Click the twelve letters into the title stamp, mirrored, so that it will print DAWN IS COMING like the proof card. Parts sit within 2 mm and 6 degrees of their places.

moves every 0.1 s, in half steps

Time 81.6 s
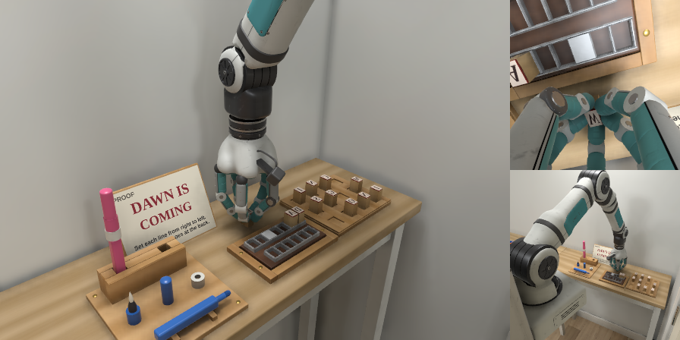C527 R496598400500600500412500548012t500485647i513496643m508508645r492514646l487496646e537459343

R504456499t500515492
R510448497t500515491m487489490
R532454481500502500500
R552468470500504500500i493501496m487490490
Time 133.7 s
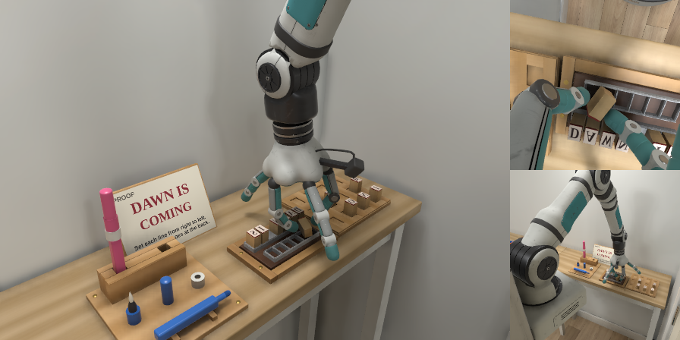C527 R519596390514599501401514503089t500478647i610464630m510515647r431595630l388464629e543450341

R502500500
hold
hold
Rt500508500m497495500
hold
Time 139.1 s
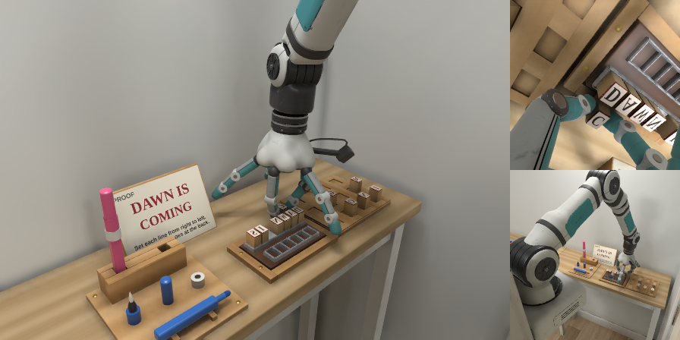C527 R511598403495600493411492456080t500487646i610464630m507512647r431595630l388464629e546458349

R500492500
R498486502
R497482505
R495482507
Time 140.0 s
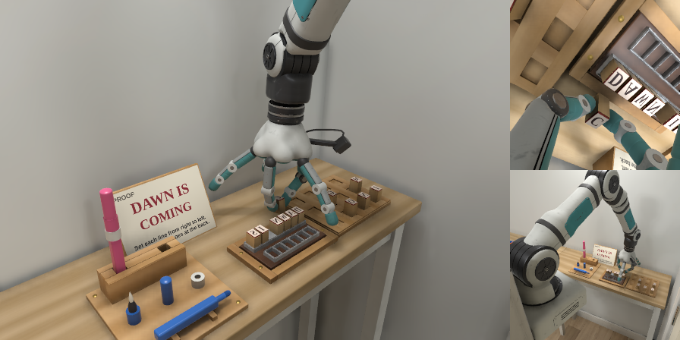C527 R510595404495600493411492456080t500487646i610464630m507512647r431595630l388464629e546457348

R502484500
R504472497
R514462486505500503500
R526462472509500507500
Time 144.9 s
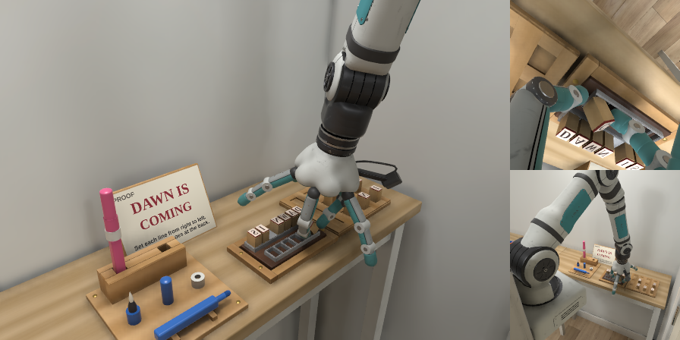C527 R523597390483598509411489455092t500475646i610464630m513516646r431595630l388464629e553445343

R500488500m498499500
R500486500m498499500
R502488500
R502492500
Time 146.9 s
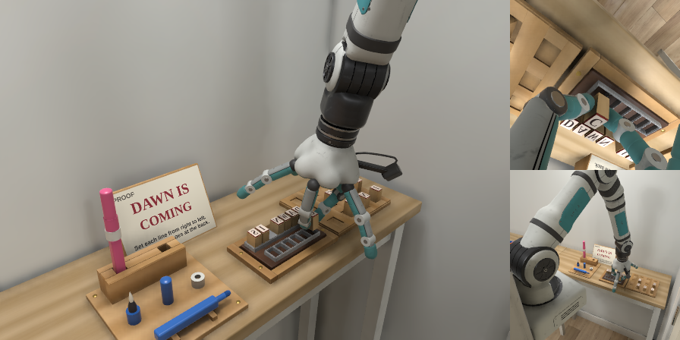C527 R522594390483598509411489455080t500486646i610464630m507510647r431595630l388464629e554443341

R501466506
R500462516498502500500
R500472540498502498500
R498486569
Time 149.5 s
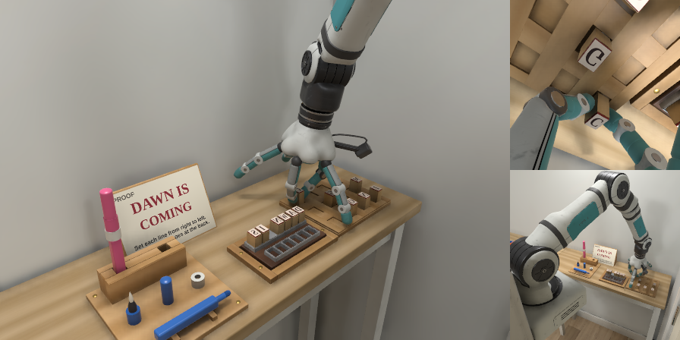C527 R520599418486599505410489457080t500486646i610464630m507510647r431595630l388464629e554460353

Rt500490498
Rt500490497m504507500
Rt500496501m504507500
Rt500499502m503505500
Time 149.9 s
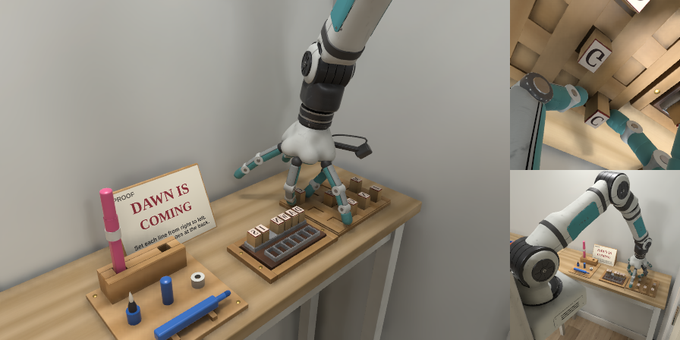C527 R520600418486599505410489457093t500474644i610464630m512517647r431595630l388464629e554460353

Rt500501503
Rt500503502
Rt500504502
Rt500504502
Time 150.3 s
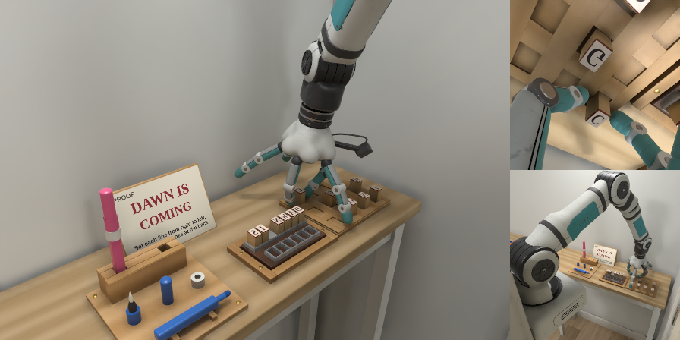C527 R520599419486599505410489457094t500477647i610464630m514520647r431595630l388464629e554460353

Rt500502501
Rt500499500
Rt500495498
R499500496t500493497
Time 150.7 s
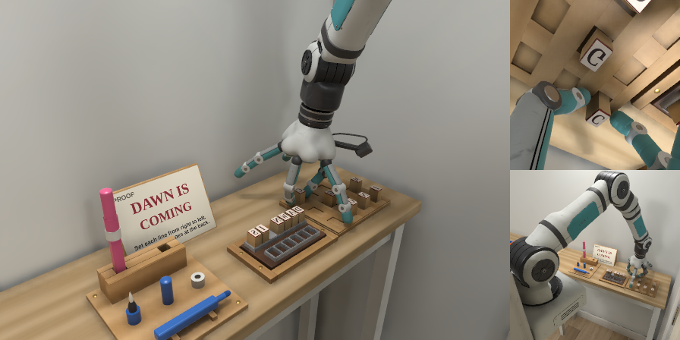C527 R520599419486599505410489457093t500478647i610464630m514520647r431595630l388464629e554460353

R502490498t500491496
R502478498t500494498
R502468498t500501501
R502460500500504500500t500505503
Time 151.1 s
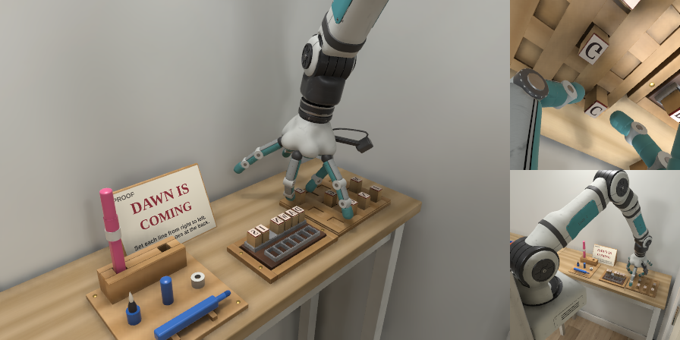C527 R520595418486599505410489457098t500471644i610464630m514520647r431595630l388464629e554457352

R502458500500516500500
R502462500498528500500
R502478498498520500500
hold
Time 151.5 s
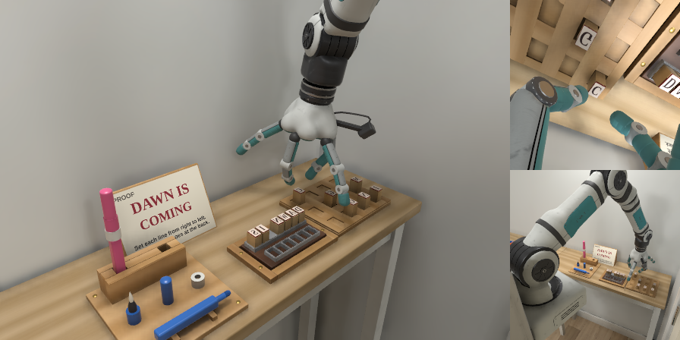C527 R520588418486599506405489470095t500475647i610464630m514520647r431595630l388464629e555452349

hold
hold
R502498498500514500500t500498500i478507515m502501500r514480515l523508515
R501498496500526500500i470510517r519474517l531510517
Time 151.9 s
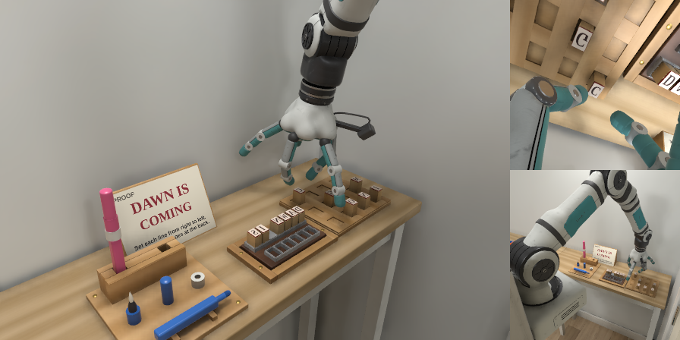C527 R520588418487599507403489477088t500474647i601467638m515520647r438586638l399467638e555452349

R501498496500530500500i470510513r518475513l530510513
R503498495498530500500i479507505r512483505l520507505
R503498495498530500500i486505501r508488501l514504501
R503498495500530498500i489504501r507490501l511504501
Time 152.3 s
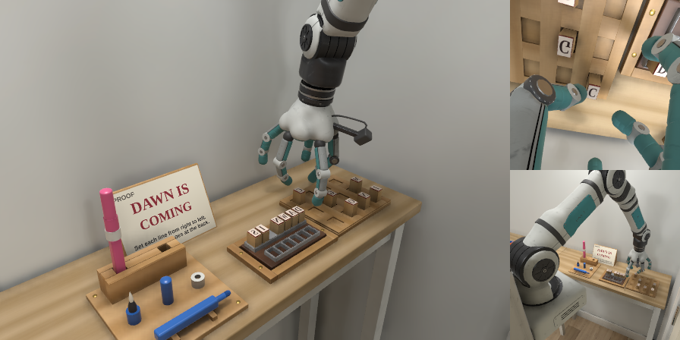C527 R520589418489599509401489500070t500473646i572477646m516521647r455562646l427476646e555451348

R503498495500530498500i490503500r507491500l511503500
R501496496498530500500i490503500r507491500l511503500
R501498496498530500500i489503500r507491500l511503500
R503498495500530500500i489504500r507491500l511504500
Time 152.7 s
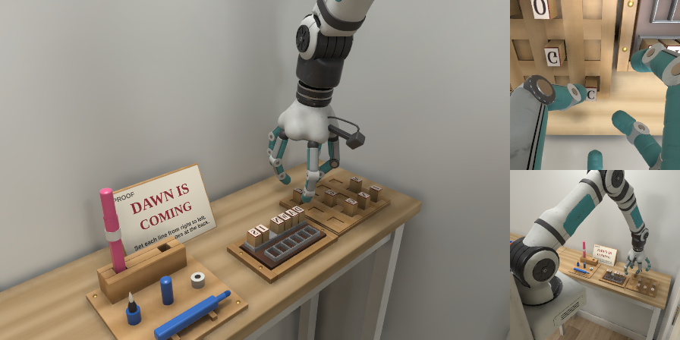C527 R521588417492599510403490523061t500473647i560480647m516521647r463551647l440480646e554451348

R503502495500528500500i489504500r507491500l511504500
R503504495498528500500i489504500r507490500l511504500
R503508495498530498500i489503500r507490500l511504500
R501506496500528498500i489503500r507490500l511504500
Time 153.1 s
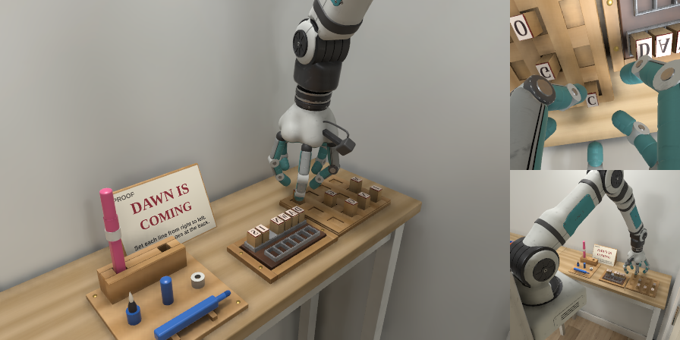C527 R521590416495599511411491544052t500473647i547485647m516521647r471540647l453485646e553451348

R501506496500518500500i489504500r507491500l511503500
R503504495i489504500r507491500l511503500
R505506495i489504500r507491500l511503500
R503506495i489504500r507490500l511504500
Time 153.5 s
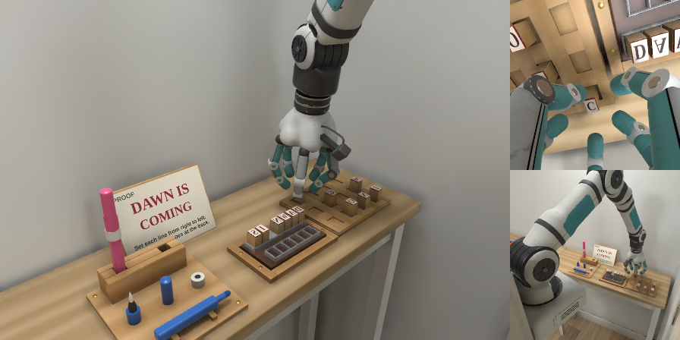C527 R521591415495599511413491549043t500473647i534489647m516521647r480529647l466489647e552452348

Ri492502500m499500499r504493500
Rt500507497i492502496m494492495r504493496l507503497
Rt500501500i499500500m500501500r501499500l501500500
Rt500499501i498501501r502498501l502501501
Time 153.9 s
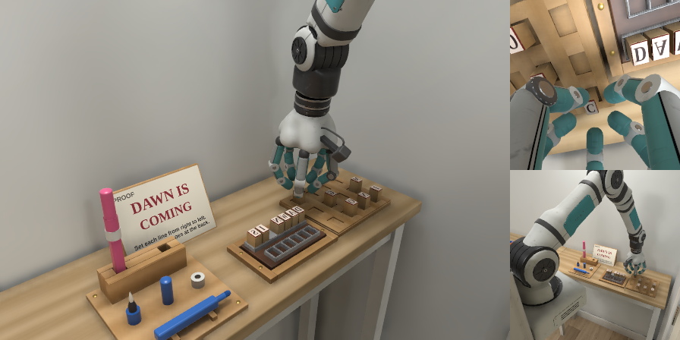C527 R521592415495599511413491549034t500476646i527491646m513518645r484523646l473491646e552452348

R502500500t500502499i495502499m498497499r503496499l505501499
R499506504500502500500t500500501i500500501m500500501r500500501l500500501
R497512508500504500500t500503501i499500501m498498501r501499501l501500501
R499520506t500506501i497501501m497496501r502497501l504501501
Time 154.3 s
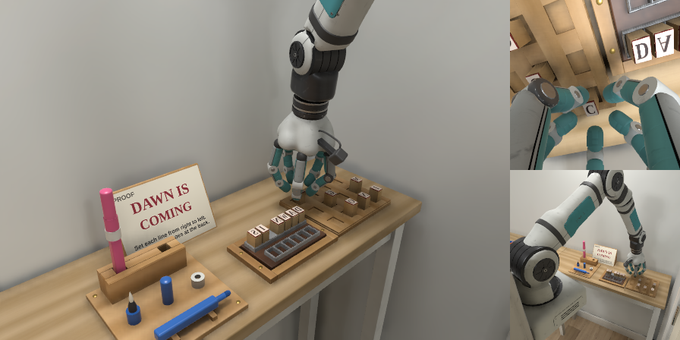C527 R521594417496599511414491550031t500477647i525492647m513518647r485521647l474492647e552454349

R500522502t500509500i492503500m495493500r505493500l508503500
R502514498t500506500i490503500m497496500r506491500l510503500
Rt500505500i495502500m497496500r503495500l506502500
R502498500t500501500i494502500m498497500r500499500l506502500
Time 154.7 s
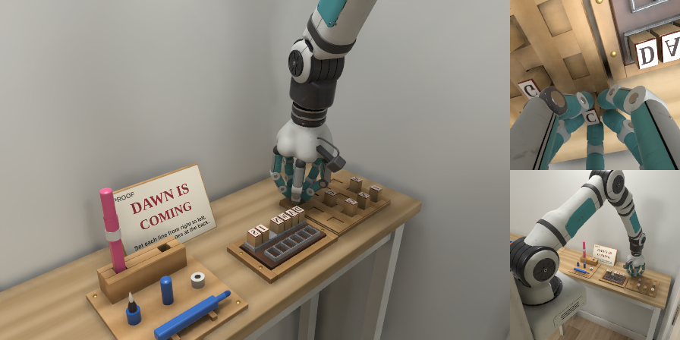C527 R520597416496599511414491550017t500484648i517495647m509512647r489516648l482494648e551456350

Rt500508496i490503495m494492495r507490494l511504494
R502498500t500518489i477507485m487482485r515478483l524508484
R502494500t500522484i474508478m484478478r519472476l529509477
R502484500t500518488i482506486m488484485r514476482l523507483
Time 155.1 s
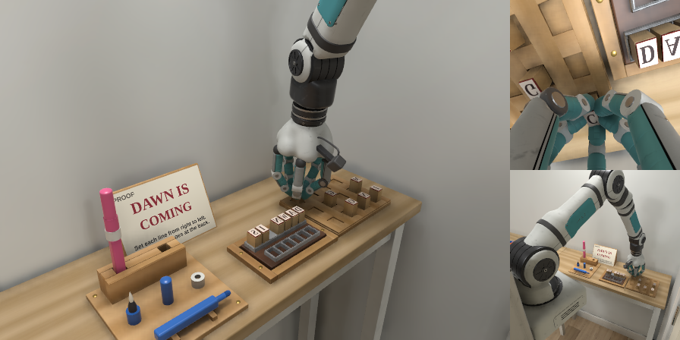C527 R521596417496599511414491550011t500486646i510497644m507508644r492515646l485496646e551456350

R502472498t500513493i490504493m491490492r509481488l517505489
R501460496t500514492i488504492m490488491r510480487l519505488
R503454490t500515491i487505491m490487490r510478486l520506487
R505462463m490488490l520506487
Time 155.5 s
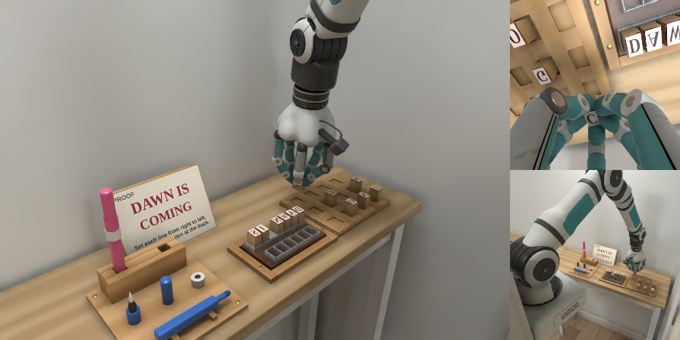C527 R521588415495599511414490550012t500486646i510497644m507508644r492515646l485495646e552451347

R506476432500498500500
R506488416i488505492r510479486
R506496412500498500500
R507500422
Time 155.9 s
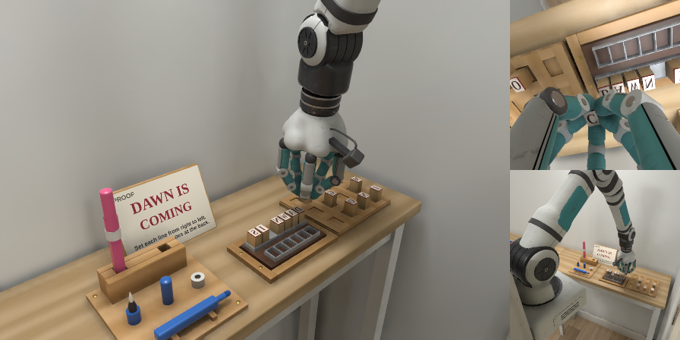C527 R522586397495599511413490549012t500486646i510497644m507508644r492515646l485495646e552441339

R507502436498498498500m490489490r509478486l519505487
R506506455
R504510471500498500500
R502506488
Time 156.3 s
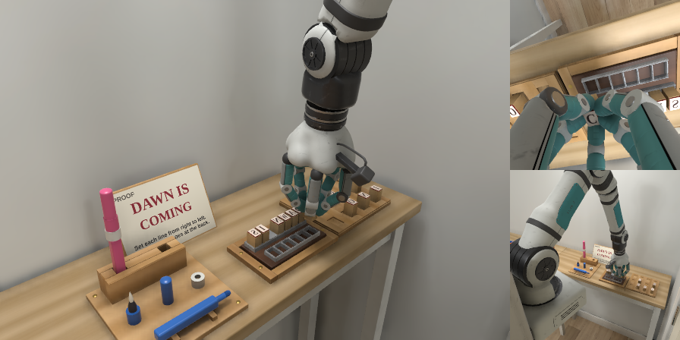C527 R522588388496599511413491548012t500486646i510497644m506508644r491514646l485495646e551438336

hold
Rt500516490m490489491r509478486l520506487
hold
Ri505499499m502502500r509477485l502501497
Ri507498500m503504499l493498500
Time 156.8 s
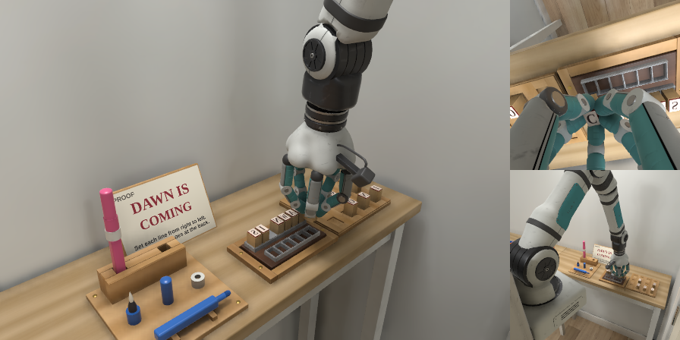C527 R522588388496599511413491548013t500486646i512496643m508510644r491514646l484495646e551438336

Ri507497500m504506500l493497500
Ri516494506m502504499l493497499
Ri516495506m499500500l492497500
Ri517495505m498497500l496499500
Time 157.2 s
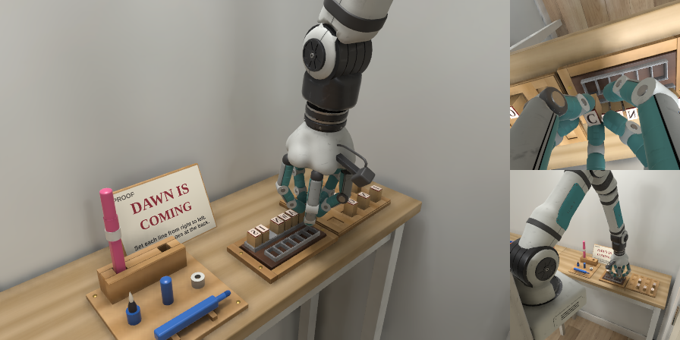C527 R522588388496599511413491548015t500486646i528491648m509513644r491514646l475491645e551438336

Ri518495504l498500501
Ri518494503
Ri518494502
hold
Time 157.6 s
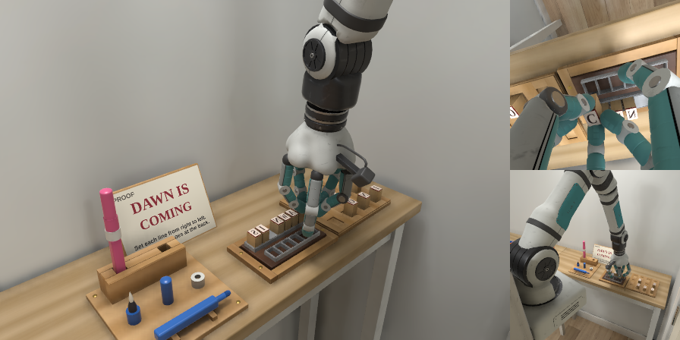C527 R522588388496599511413491548014t500486646i549484652m508511644r491514646l474492646e551438336

hold
R504512499499504496500
R504524501499508492500
R504524501499506494500
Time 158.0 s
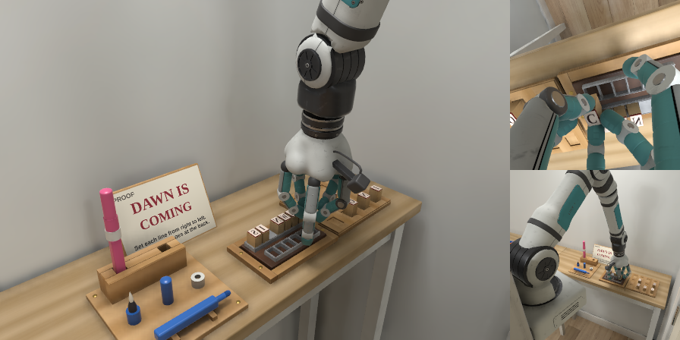C527 R523591389500599510414495551014t500486646i553483652m508511644r491514646l474492646e550441337

R504518499
R504512497
R502508498
R502504500
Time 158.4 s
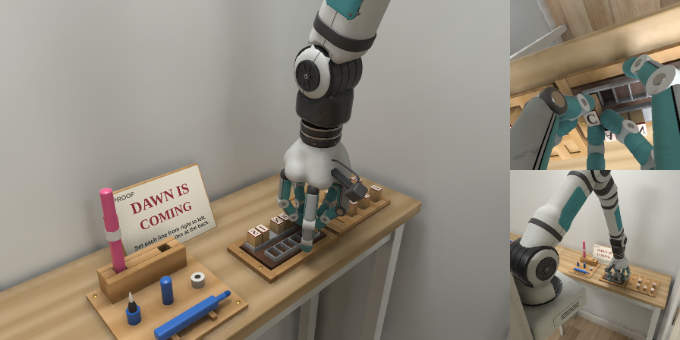C527 R523594389500599510414495551014t500486646i553483652m508511644r491514646l474492646e548443339

hold
hold
R502506500
R502512500
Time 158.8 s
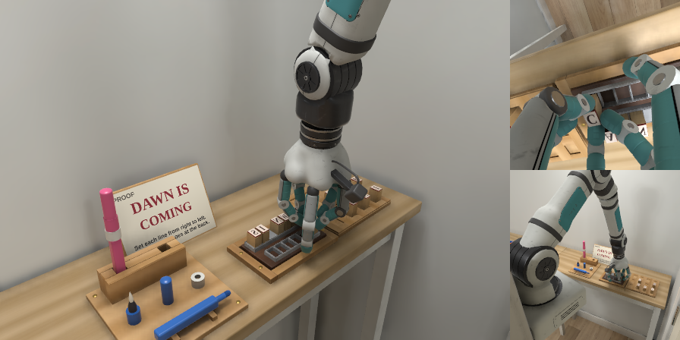C527 R523595389500599511414495551013t500486646i553483652m508511644r491514646l474492646e548443339

R502514498
R502516498
R502516498
hold
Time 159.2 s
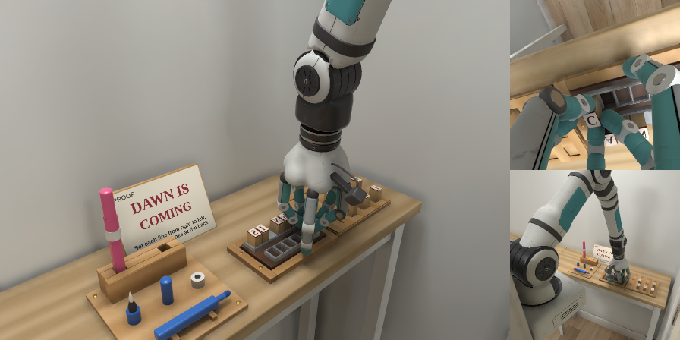C527 R523595389500599511414495551013t500487645i553483652m508511644r491515646l474492646e548444340

R502508498498500500500
R504504497
R504502497
hold
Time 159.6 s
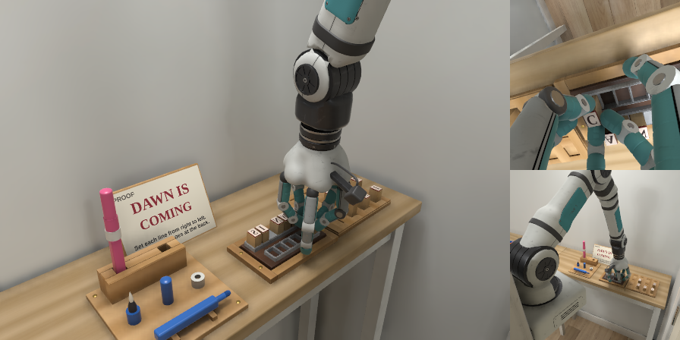C527 R523595389500599510414495551013t500486645i553483652m508511644r491515646l474492646e548444339

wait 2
R502504498
R502508498
R504512497
R504516497
R502520498
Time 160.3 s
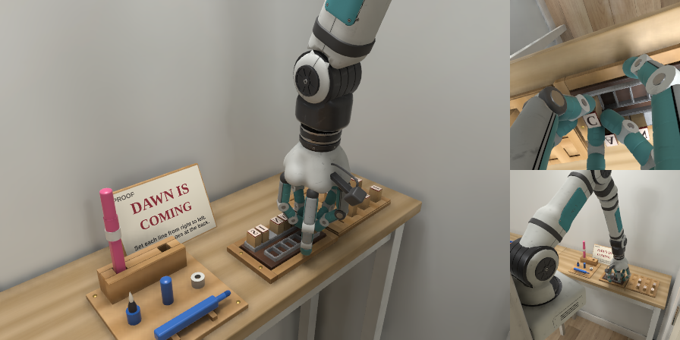C527 R523596389500599510414495551013t500486645i553483652m508511644r491514646l474492646e548444340

Ri516495498l501500500
hold
R502508500i515495497
R502500500i513495496
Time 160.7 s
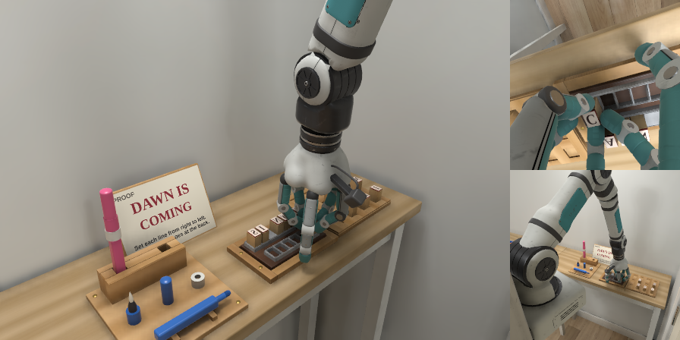C527 R523596389500599511414494551013t500486646i569478650m508511644r491514645l475492646e548445340

Ri513496496
Ri513496495
R504500497
hold
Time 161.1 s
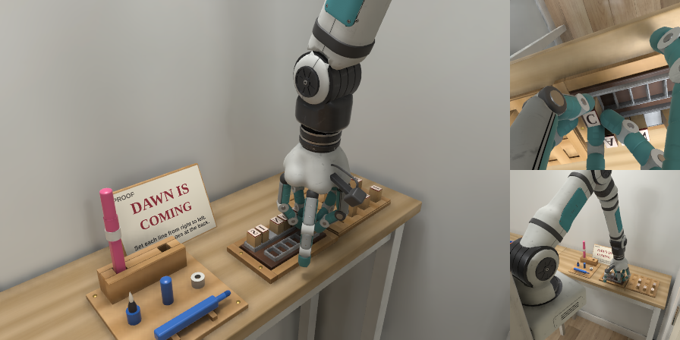C527 R523596389500599510414495551013t500486646i583473645m508511644r491514646l475492646e548444340

Rt500501497i498500502m505508503r501496497l500500501
Rt500490498i497501503r497504500
Rt500490497i498501502r496505499
Rt500490497i502500501r496506500
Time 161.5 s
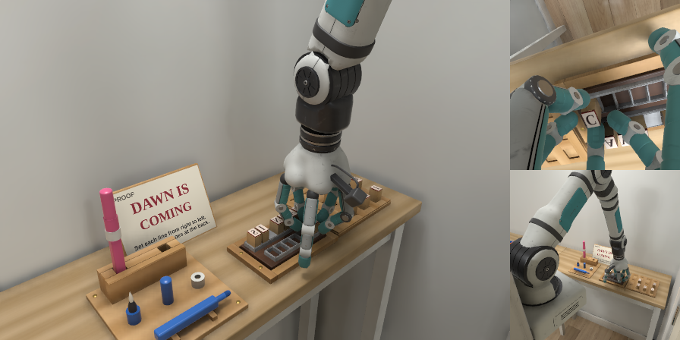C527 R523596388500599510414495551027t500477643i581474647m513518646r490516644l475492647e548444340

R502500500t500496502i504499500r496505502
Rt500501503r497503503
Rt500503503r500498502
Rt500503501r503495501
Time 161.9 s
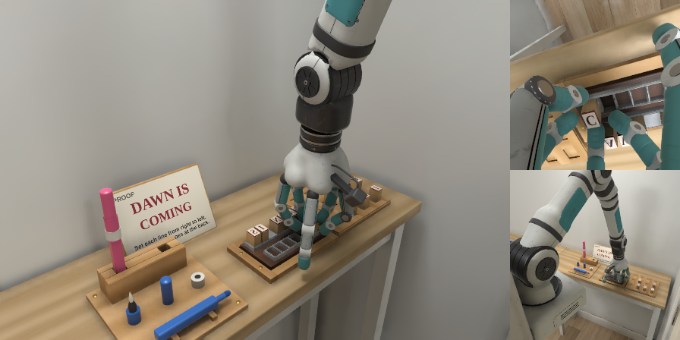C527 R523596389500599510414495551028t500476646i585473647m513518647r489516645l475492647e548444340

Rr504493500
hold
Rr502495499
Rr500498498
Rr499500498
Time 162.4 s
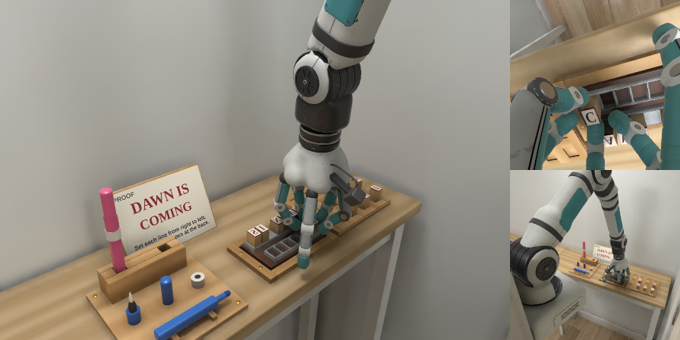C527 R523596389500599510414495551025t500477646i585473647m513518647r491513646l475492647e548444340

R504498497t500496501i498500500m503503500r499500501
R504476497i495501500r498501501
R508452503500500502500i492502500r498501501
R531452520501498504500t500499500i491503499
